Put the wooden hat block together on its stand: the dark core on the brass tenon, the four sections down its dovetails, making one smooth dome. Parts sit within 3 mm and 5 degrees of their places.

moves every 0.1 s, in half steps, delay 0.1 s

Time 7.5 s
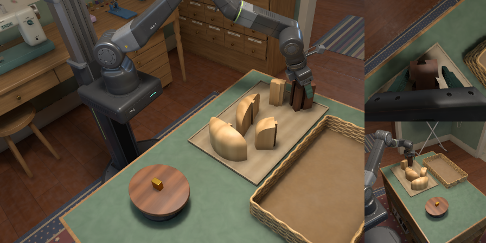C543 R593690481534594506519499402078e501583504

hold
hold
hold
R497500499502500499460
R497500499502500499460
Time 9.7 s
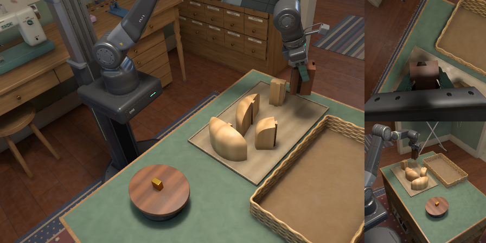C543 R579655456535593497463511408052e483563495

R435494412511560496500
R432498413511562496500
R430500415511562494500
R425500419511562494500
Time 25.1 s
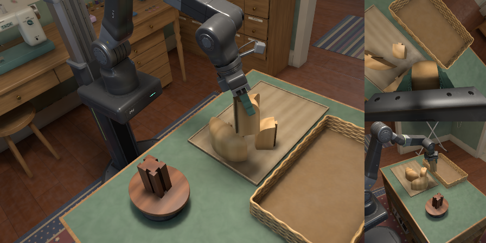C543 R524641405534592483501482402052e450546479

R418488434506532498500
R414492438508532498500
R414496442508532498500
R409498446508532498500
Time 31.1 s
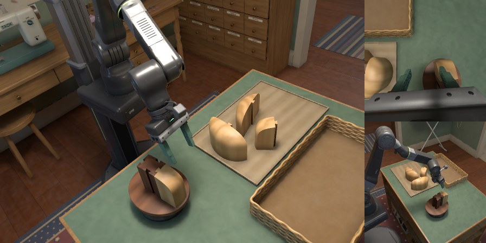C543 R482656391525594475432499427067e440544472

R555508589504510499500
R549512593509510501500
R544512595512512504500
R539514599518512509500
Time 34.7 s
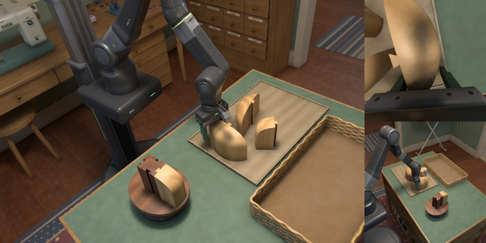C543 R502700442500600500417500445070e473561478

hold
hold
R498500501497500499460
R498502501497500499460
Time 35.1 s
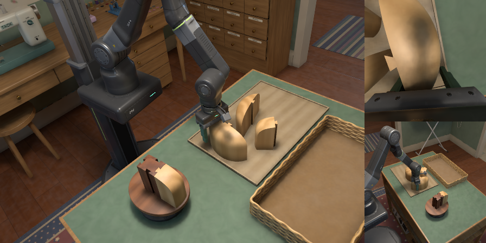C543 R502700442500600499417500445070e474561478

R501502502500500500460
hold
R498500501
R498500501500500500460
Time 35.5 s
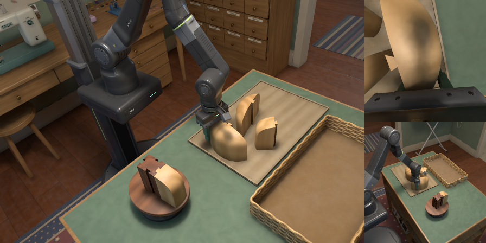C543 R502700442500600499417500444043e474561478

R498500501500500500490
R498500501500500500490
R498498501500500500490
R498484501
R497468499
R496450493499498498500
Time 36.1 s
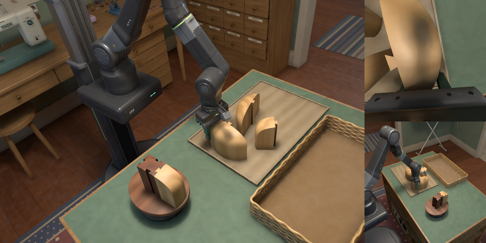C543 R502695442500600500417500444043e472559479

R491436486
R482430470497498499500
R472430454498496501500
R467434445500494500500
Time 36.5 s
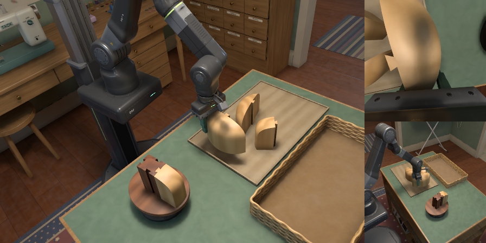C543 R498682436500600500418500442043e461551480

R464436442499494498500
R460436443498494501500
R459436444498494501500
R457440445497494499500
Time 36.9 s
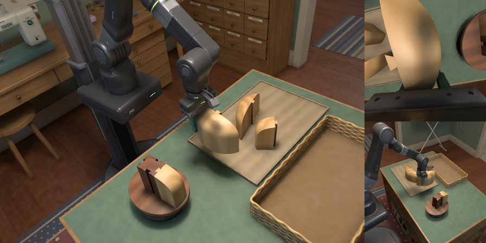C543 R490667423500600500421500439043e451546479

R452444444497494499500
R448448443500494500500
R443452443500494500500
R439458442498494501500
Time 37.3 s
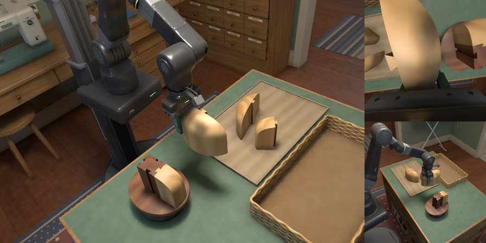C543 R478656410500600500424500435043e442544476

R435462443498494501500
R431470445497494499500
R428476446497492499500
R426484448498492501500
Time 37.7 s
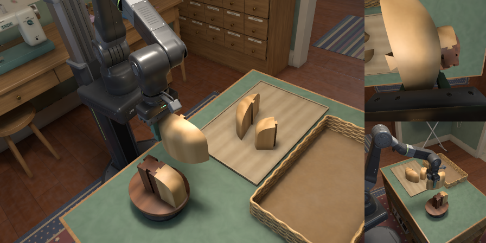C543 R463649397500600500428500431043e435543472

R423490451498494501500
R422494456498494501500
R422496460500494500500
R433504467499494498500
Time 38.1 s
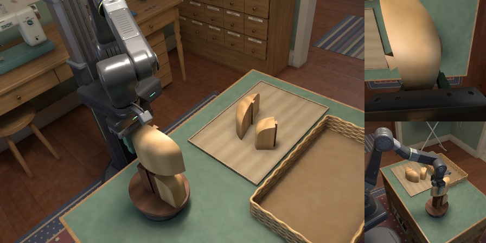C543 R445647387500600500431500427043e430545466

R446512478497494499500
R468518487
R486522496
R496514499
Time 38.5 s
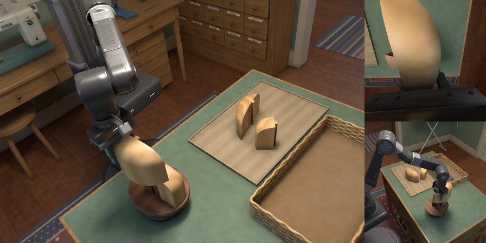C543 R437652383500600500433500426043e427546462

R499502503
R499498504
hold
hold
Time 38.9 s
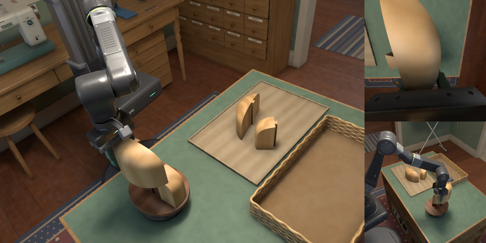C543 R437652383500600500433500426043e427546462

hold
hold
R501498504
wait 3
R499504503
R499512503499502498500
R499514503
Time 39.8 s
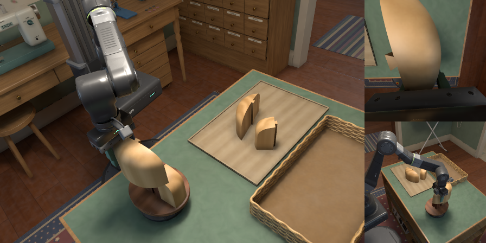C543 R437653383500600500433500426043e427547462

R499514503
R499514503
R501512502
hold
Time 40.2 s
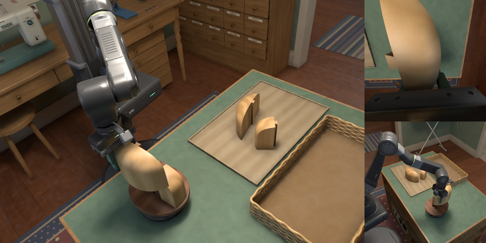C543 R437657383500600500433500426043e428548460

R501500504
hold
hold
R501506502
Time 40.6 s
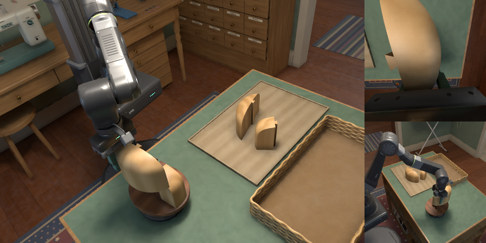C543 R437657383500600500433500426043e428548460

R501518502
R499528503
R499536503
R501548502
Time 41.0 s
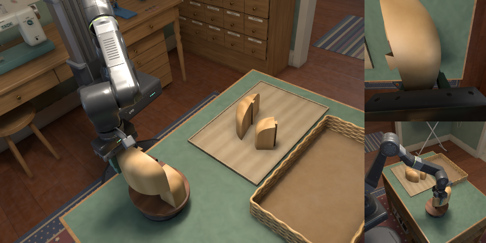C543 R437662383500600500433500426043e429550457

R501556502
R501560502
R501558504
R501550502
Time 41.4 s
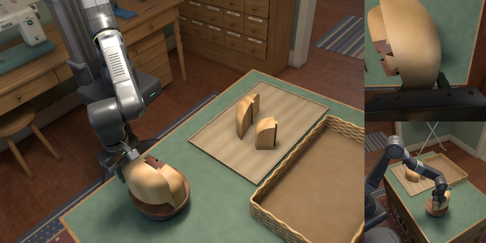C543 R437675383500600500433500426043e431555450

R499540503
R499528503
R501520502498500501515
R501510502
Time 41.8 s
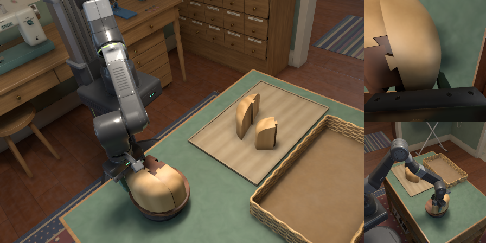C543 R437684383500600500433500426043e433559447

hold
hold
hold
hold
R496480506
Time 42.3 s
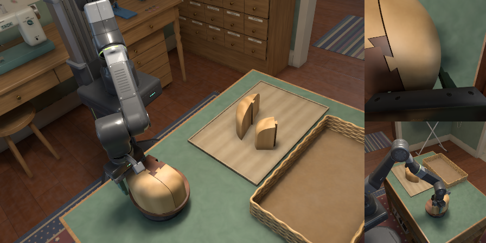C543 R437684383500600499433499426058e433559447

R492456509
R489434512
R491422511
R502416514498494501500
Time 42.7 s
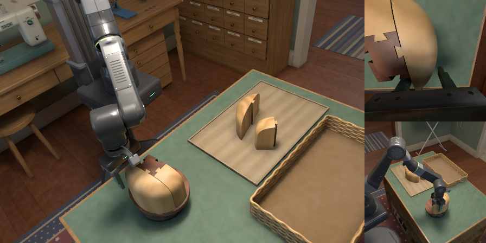C543 R435671385500600499433499426058e429552455

R518418517496484499500
R549432522491472497500
R575452524484462497500
R591472527482456497500
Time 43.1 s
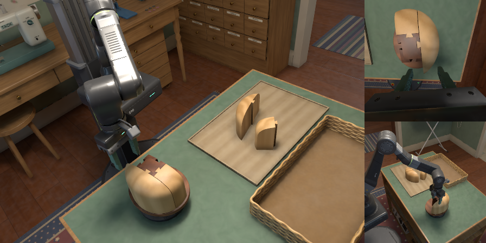C543 R443657388502600493445496416058e430544468

R598486531482454497500
R602496536482452495500
R602502542482452495500
R600506547484452497500
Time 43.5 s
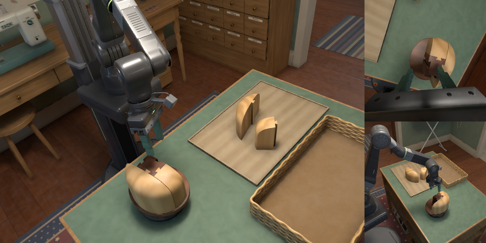C543 R465654395509598481478484404058e435542476

R598508550487452498500
R594510556492452501500
R592510563495452504500
R588510568497454505500
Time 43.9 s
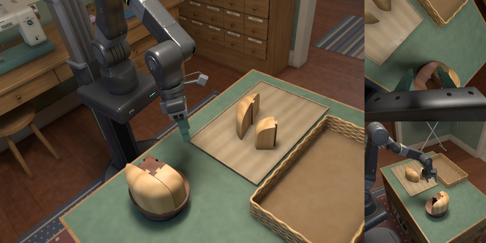C543 R487655406516596478515475404058e442542482

R582512572500454506500
R579514575503452510500
R576516578506452513500
R570516585509452516500
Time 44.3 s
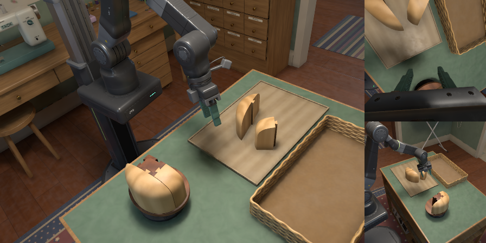C543 R506658422516597484550478416058e451544486

R565516588509454516500
R561518590509454516500
R556520587509454516500
R544530576509460514500
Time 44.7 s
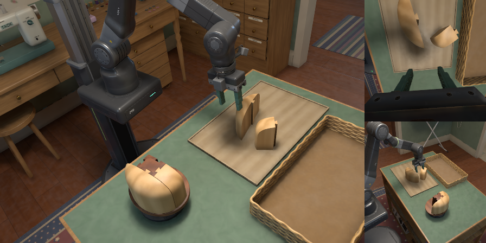C543 R521662441507600495579492439058e462548491

R533542561508470510512
R518544536504482505500
R505538515501492502500
R497524505
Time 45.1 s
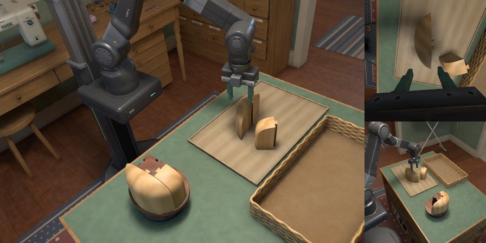C543 R527670452500600500589500455058e470552492

hold
hold
R498500501
hold
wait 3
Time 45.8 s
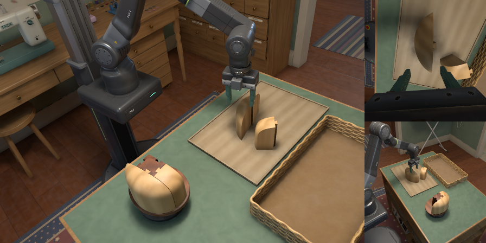C543 R527672453500600500590500456070e470553492

R497502497
hold
hold
hold
R496520501
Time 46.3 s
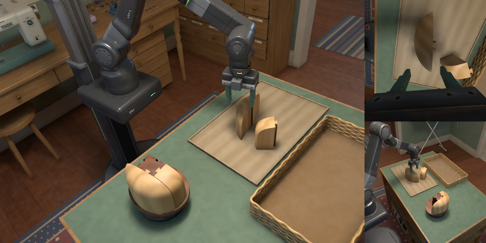C543 R527672452500600500590500456070e470553492

R496540501
R498552501
R499558503502500499500
R499564503
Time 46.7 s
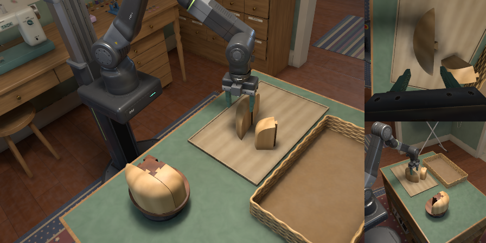C543 R527681452500600500590500456070e476558490

R498562501
R498558501
R498552501
R498542501
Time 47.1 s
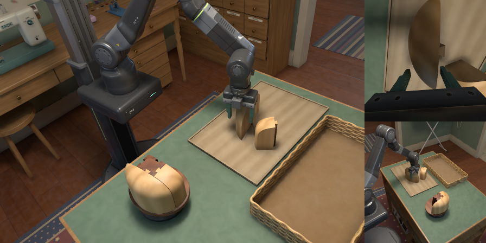C543 R527695453500600501590500456070e482565487

R497528499
R497514499
hold
hold
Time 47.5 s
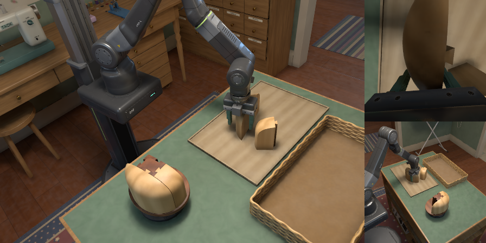C543 R527700452500600501590500456070e484567486

hold
R498502501500500500460
R498502501500500500460
R498500501500500500460
hold
R498500501500500500460
R498502501500500500460
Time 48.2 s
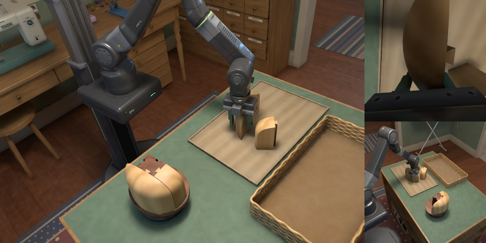C543 R527700452500600501590500456043e484567486

R498502501500500500490
R498502501500500500490
R498494501500500500490
R498478501
R497458497499502498500
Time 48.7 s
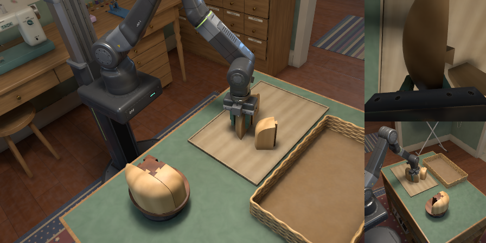C543 R527698452499600500590501456043e483566487

R491442490499508498500
R480432477502516499500
R469430462502524499500
R459434450502532499500
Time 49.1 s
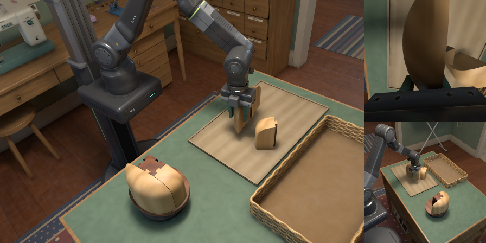C543 R523684447500600500584500446043e474558487

R453438446502536499500
R449438447500536500500
R447438448500538500500
R446440450500538500500
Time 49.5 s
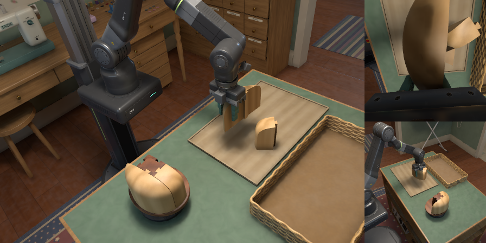C543 R512670435500600500565500424043e462550484

R443444449500538500500
R440446450499540498500
R438448451499542498500
R432454453500544500500
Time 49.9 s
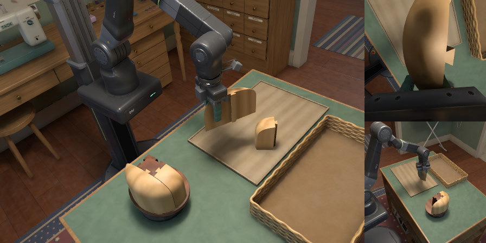C543 R499658424500600500538500408043e451545482

R430460453500544500500
R426464455499546498500
R421470457499548498500
R417478460500548500500
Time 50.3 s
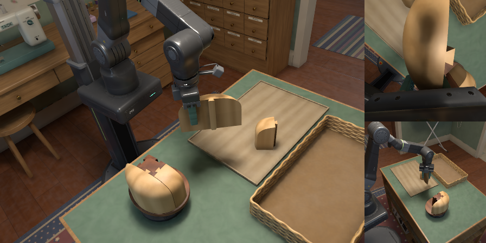C543 R482650414501600499503499400043e442542481

R416486462500550500500
R414490467499550498500
R412494470499550498500
R420500476500546500500
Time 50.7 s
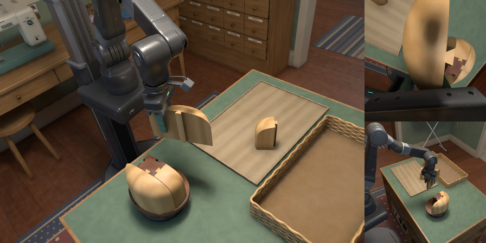C543 R463648406501600500464500407043e433540479

R433508482500538500500
R453516490500526500500
R475522495497514499500
R491518499497506499500
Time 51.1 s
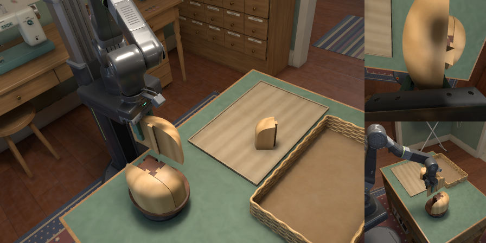C543 R452651403501600500445500417043e430540476

R497508503
hold
hold
hold
hold
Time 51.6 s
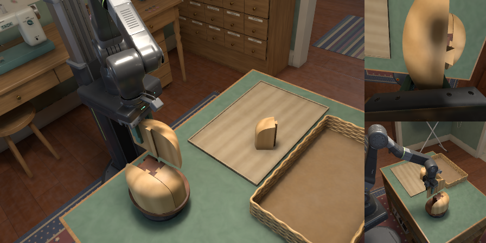C543 R452652403500600500444500417043e431541476

hold
R501500504
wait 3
R498504501497496499500
R498510501497494497500
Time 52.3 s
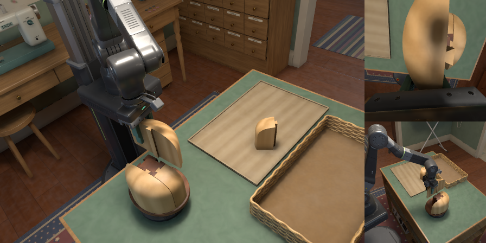C543 R452653403501600500445500417043e431541475

R498512501499496498500
R500512500
R501514502
R499512503
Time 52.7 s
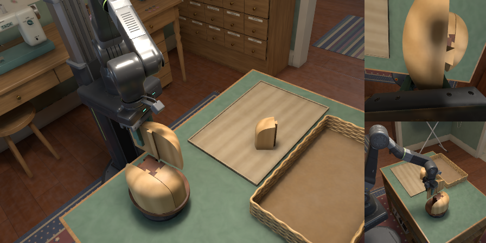C543 R452656403501600500447500415043e432542474

R499506503
hold
hold
R501508502
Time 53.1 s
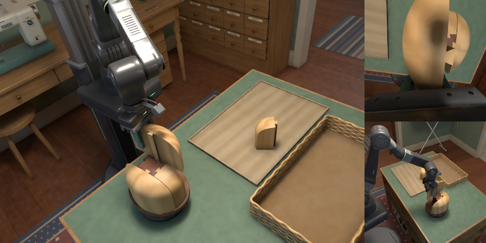C543 R452657403501600499447500415043e432542473

R499518503
R499530504
R501538502
R501548502
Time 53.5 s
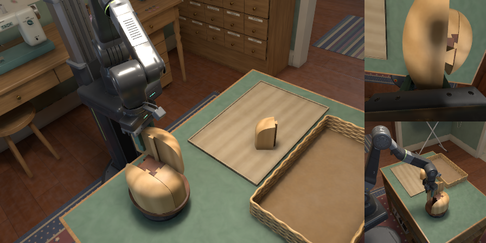C543 R452662402501600499447500415043e434544470

R501556502
R501560502
R501560502
R501550502
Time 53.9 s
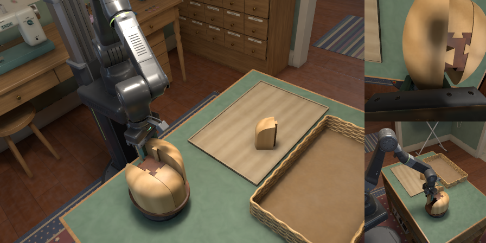C543 R452675402501600500447500415043e438549462

R501538502
R501528504
R501522504499500498515
hold
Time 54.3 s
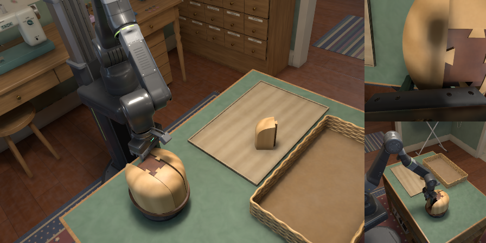C543 R452684402501600500447500415043e440553458

R501502502
hold
R499502503
hold
